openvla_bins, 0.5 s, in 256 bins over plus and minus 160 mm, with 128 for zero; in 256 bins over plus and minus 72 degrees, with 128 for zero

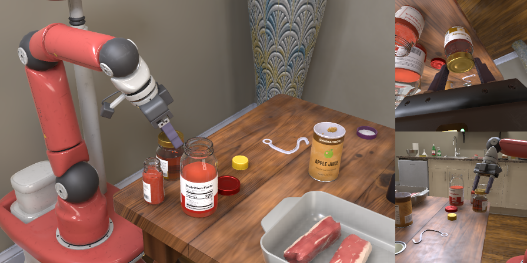R -60 7 1086, 42 68 60, -41 -45 79, 58. Camera 649, -1 -87 -50

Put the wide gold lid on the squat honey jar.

127 128 128 128 186 162 112
